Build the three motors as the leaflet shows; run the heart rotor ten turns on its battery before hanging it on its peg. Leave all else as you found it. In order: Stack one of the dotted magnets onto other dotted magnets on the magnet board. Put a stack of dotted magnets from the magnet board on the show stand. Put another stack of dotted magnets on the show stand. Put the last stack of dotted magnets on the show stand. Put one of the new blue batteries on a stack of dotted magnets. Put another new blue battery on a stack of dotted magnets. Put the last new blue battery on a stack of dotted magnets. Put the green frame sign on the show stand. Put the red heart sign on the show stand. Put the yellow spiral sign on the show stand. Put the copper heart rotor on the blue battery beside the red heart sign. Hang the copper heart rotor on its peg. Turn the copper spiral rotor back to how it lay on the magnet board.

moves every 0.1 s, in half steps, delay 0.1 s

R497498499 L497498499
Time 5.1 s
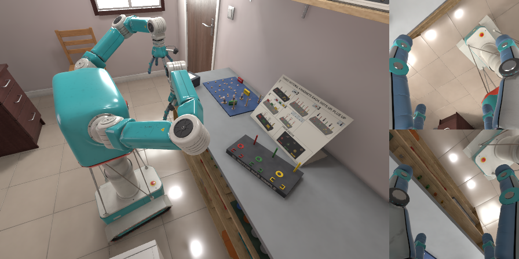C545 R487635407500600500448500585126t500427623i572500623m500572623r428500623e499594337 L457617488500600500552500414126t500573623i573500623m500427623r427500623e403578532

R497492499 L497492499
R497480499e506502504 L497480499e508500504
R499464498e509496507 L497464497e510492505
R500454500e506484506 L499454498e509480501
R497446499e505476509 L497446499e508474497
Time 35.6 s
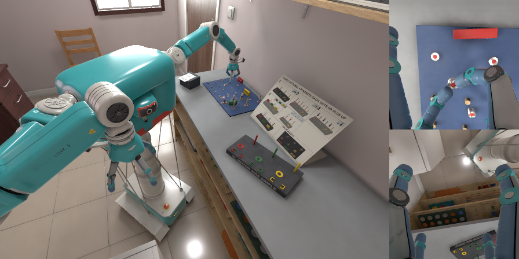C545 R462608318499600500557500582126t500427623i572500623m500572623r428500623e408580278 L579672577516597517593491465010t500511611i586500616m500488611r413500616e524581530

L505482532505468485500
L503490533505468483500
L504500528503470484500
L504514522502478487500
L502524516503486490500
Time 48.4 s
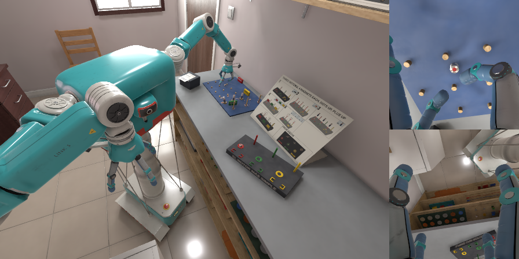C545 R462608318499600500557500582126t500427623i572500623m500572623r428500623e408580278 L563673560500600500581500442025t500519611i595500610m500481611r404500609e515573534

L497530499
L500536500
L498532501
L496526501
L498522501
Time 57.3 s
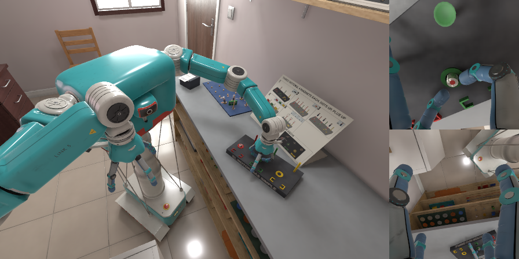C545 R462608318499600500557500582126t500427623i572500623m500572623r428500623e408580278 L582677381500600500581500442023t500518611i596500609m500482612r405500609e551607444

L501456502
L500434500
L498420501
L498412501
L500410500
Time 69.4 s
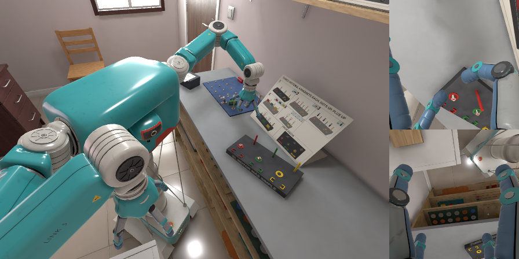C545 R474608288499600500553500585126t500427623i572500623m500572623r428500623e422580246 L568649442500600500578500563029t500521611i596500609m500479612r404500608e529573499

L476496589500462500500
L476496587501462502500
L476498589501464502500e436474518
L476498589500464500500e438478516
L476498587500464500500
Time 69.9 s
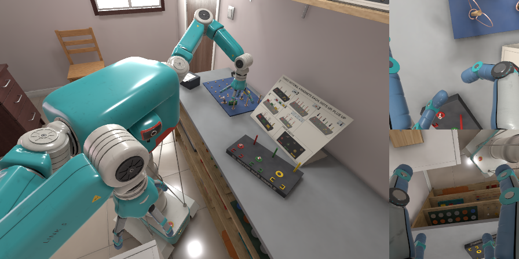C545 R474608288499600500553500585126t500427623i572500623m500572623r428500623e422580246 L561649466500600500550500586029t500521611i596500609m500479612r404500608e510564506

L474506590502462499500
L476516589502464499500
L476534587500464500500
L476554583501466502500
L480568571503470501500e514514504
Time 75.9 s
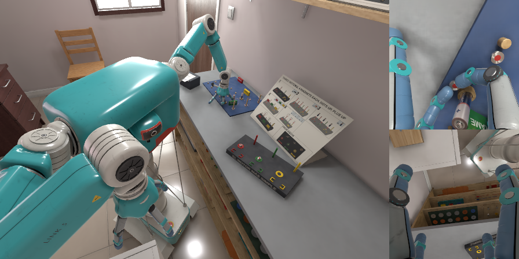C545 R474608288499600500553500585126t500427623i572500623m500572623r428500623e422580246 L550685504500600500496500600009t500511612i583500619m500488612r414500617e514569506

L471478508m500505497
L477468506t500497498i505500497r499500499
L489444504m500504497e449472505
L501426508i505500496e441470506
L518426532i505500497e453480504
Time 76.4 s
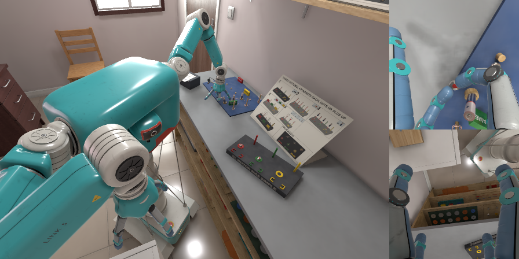C545 R474608288499600500553500585126t500427623i572500623m500572623r428500623e422580246 L544677506500600500496500600009t500511611i585500617m500489612r417500618e505563507

L533448552r499500499e480498505
L537490557e513518506
L530526549r498500499e537530504
L518542528
L505542509i499500500
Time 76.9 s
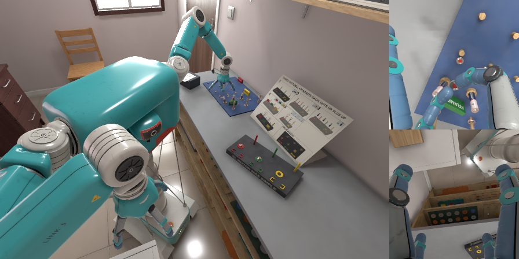C545 R474608288499600500553500585126t500427623i572500623m500572623r428500623e422580246 L551669517500600499496501600009t500511612i589500614m500488611r415500617e503563508

L499536503502500499500m500504498
L501524502
L510496505i498500501
L521468512
L540456518
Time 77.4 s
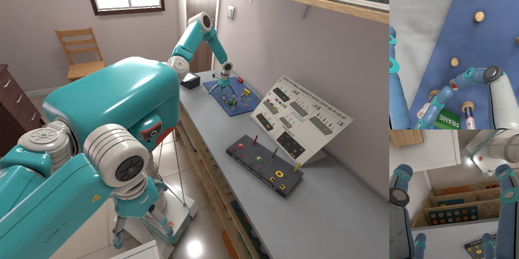C545 R474608288499600500553500585126t500427623i572500623m500572623r428500623e422580246 L553676519500600500496500600009t500511612i588500615m500488612r414500616e509567508

L555462523
L550486521
L533510514
L515524507
L505522502
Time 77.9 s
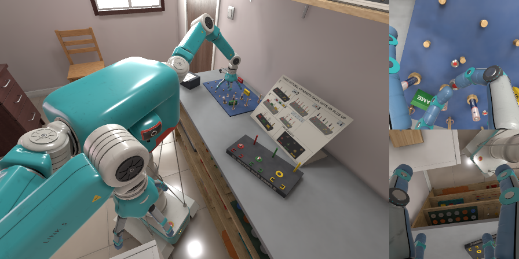C545 R474608288499600500553500585126t500427623i572500623m500572623r428500623e422580246 L564671524500600500496500600009t500511612i586500616m500488612r414500616e513570507

L514498497
L531470491500498500500
L552448484500494500500
L565438479500494500500
L567448480500494500500
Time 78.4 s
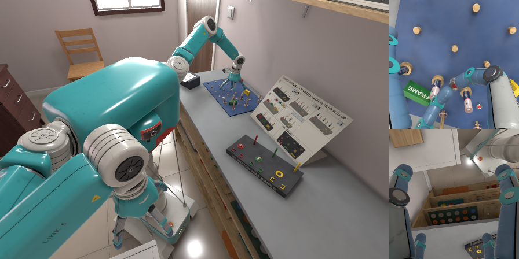C545 R474608288499600500553500585126t500427623i572500623m500572623r428500623e422580246 L571668522500600500494500600009t500511612i586500616m500488612r414500616e517571506

L562466482500494500500
L544484487
L527494493
L529500492499498498500
L542508487500496500500
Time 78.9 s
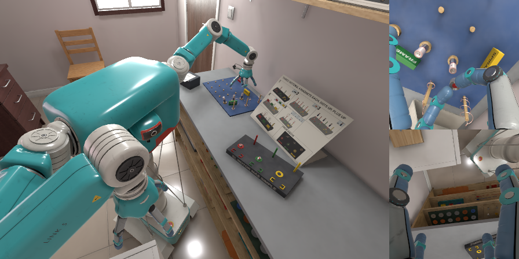C545 R474608288499600500553500585126t500427623i572500623m500572623r428500623e422580246 L585660518500600500491500600009t500511612i586500616m500488612r414500616e524574503

L560524483502494499500
L565536481502494499500e567544455
L548538485e556544461
L530534489499498498500
L510534499
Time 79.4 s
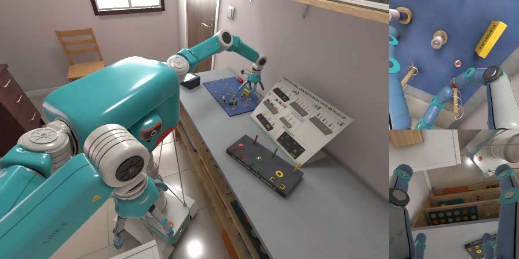C545 R474608288499600500553500585126t500427623i572500623m500572623r428500623e422580246 L600667514500600500486500599009t500511612i586500616m500488612r414500616e538584494

L500524500
L487496494500502500500
L477464483500504500500
L465436474500506500500
L454422465500510500500
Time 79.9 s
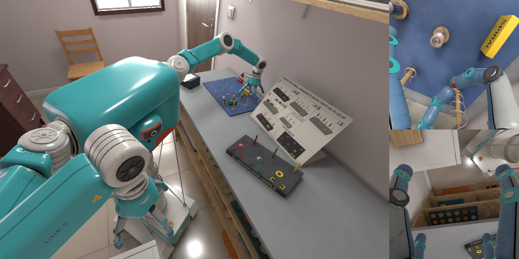C545 R474608288499600500553500585126t500427623i572500623m500572623r428500623e422580246 L599670512500600500487500599009t500511612i586500616m500488612r414500616e537584495

L446418460500510500500
L439422454500512500500
L431438450500514500500
L431456448498514501500
L444476456498510501500
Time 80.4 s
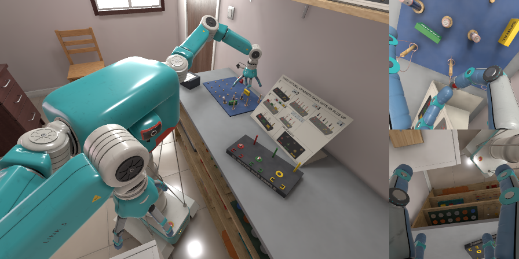C545 R474608288499600500553500585126t500427623i572500623m500572623r428500623e422580246 L584650500501600501498499600009t500511612i586500616m500488612r414500616e517570505

L458488466499508503500
L471496478
L477498483498504501500e486504507
L470498468498508501500
L462498448500512500500
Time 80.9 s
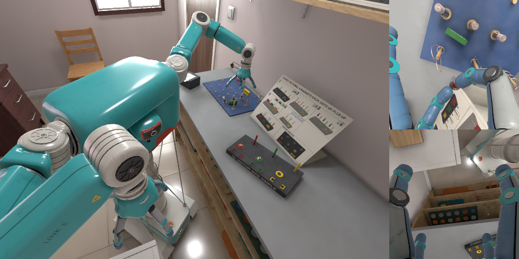C545 R474608288499600500553500585126t500427623i572500623m500572623r428500623e422580246 L573647491500600500505500600009t500511612i586500616m500488612r414500616e508568508

L466498421500516500500
L482498402498518501500
L504498392499518503500
L522498393500518500500
L528498393500518500500
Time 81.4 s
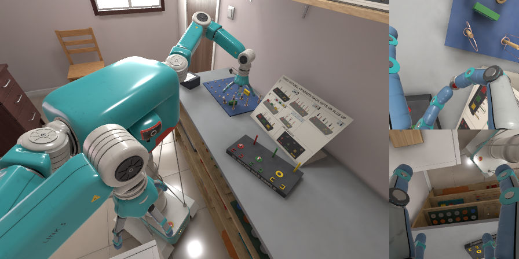C545 R474608288499600500553500585126t500427623i572500623m500572623r428500623e422580246 L567647469500600500520500598009t500511612i586500616m500488612r414500616e512568507

L530498394498516501500
L533498395498516501500
L532498393499518498500
L530496394499518498500
L530496394500516500500e571514426
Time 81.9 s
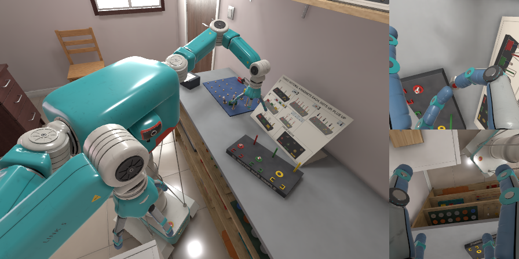C545 R474608288499600500553500585126t500427623i572500623m500572623r428500623e422580246 L576647440500600500536500593009t500511612i586500616m500488612r414500616e534574494

L529498396500516500500
L530498394499516498500
L530502394499516498500
L529506396500518500500
L529516396500518500500
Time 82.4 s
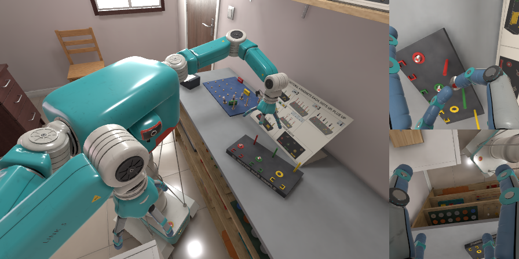C545 R474608288499600500553500585126t500427623i572500623m500572623r428500623e422580246 L586647410500600500550500587009t500511612i586500616m500488612r414500616e552578472

L528528399499516498500
L528538405499514498500
L524542417497512499500
L511526454497508499500
L502506487
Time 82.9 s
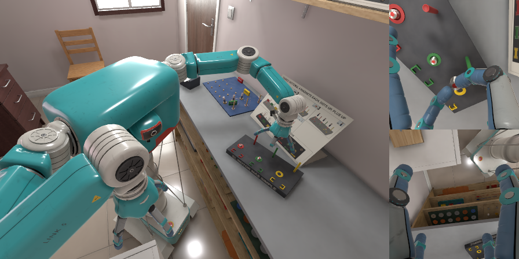C545 R474608288499600500553500585126t500427623i572500623m500572623r428500623e422580246 L594656384499600500562500578009t500511612i586500616m500488612r414500616e561587445

L499496503
hold
hold
hold
hold
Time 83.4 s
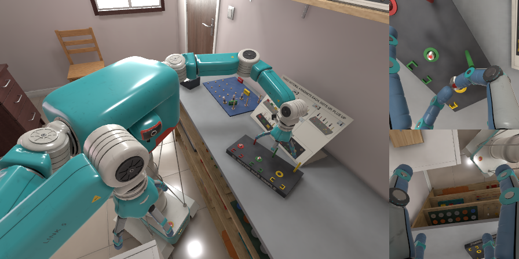C545 R474608288499600500553500585126t500427623i572500623m500572623r428500623e422580246 L594657382500600499563501578009t500511612i586500616m500488612r414500616e561588444

L499496504
L499496503502500499500
hold
L498498501
hold
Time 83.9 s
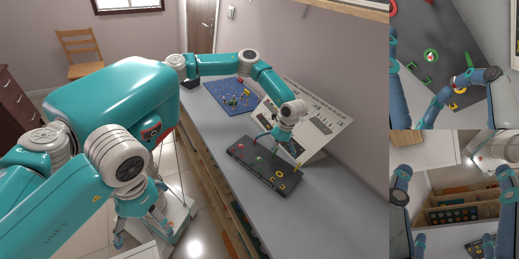C545 R474608288499600500553500585126t500427623i572500623m500572623r428500623e422580246 L594657382500600500563500578009t500511612i586500616m500488612r414500616e561588444

L505514479500504500500
L515538442500510500500
L520554419500512500500
L522554418500512500500
L519540438499510498500
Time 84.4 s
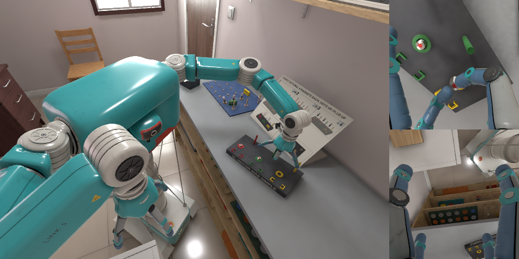C545 R474608288499600500553500585126t500427623i572500623m500572623r428500623e422580246 L598665371500600500568500574009t500511612i586500616m500488612r414500616e561595431

L511526458499508498500
L505512477
hold
L500498500
hold
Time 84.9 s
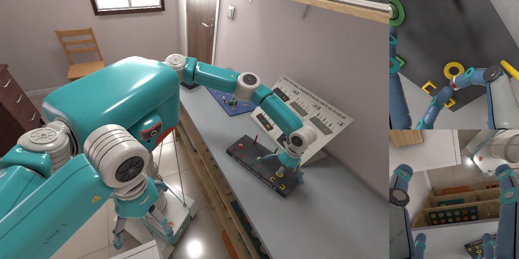C545 R474608288499600500553500585126t500427623i572500623m500572623r428500623e422580246 L601672361500600500572500570009t500511612i586500616m500488612r414500616e557602416

hold
L497504503
L496514506
L495516504
L496514501
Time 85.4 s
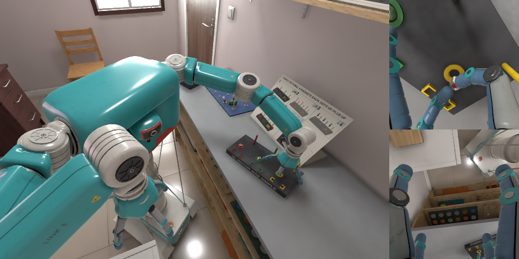C545 R474608288499600500553500585126t500427623i572500623m500572623r428500623e422580246 L601674361500600500572500570009t500511612i586500616m500488612r414500616e557602416

L498510501
L499508503
hold
hold
hold
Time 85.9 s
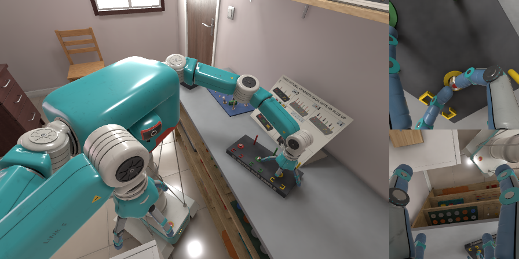C545 R474608288499600500553500585126t500427623i572500623m500572623r428500623e422580246 L600677362500600500572500570009t500511612i586500616m500488612r414500616e557604416

Lt500498499m500504497
Lt500499500m500502499
Lt500501500m500499500
Lt500502500m500498500
Lt500503499m500496500
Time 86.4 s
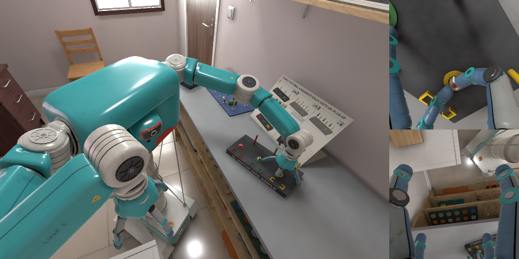C545 R474608288499600500553500585126t500427623i572500623m500572623r428500623e422580246 L600677362500600500572500570010t500511612i586500616m500488612r414500616e557604416

Lt500506500i502500499m500494500r498500498
Li506500496r494500496
Lt500504500i507500495r492500494
Li507500495r493500494
Li505500496r496500496
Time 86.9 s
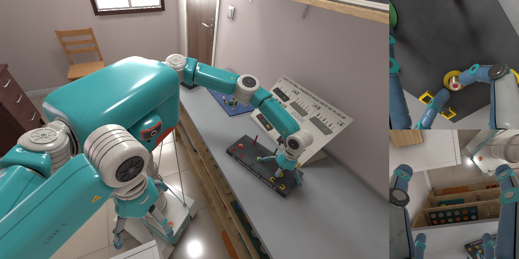C545 R474608288499600500553500585126t500427623i572500623m500572623r428500623e422580246 L600677362500600500572500570022t500517612i591500613m500483612r409500613e557604416

Lr497500497
Lr495500495
Li502500498r494500495
hold
Lr497500497
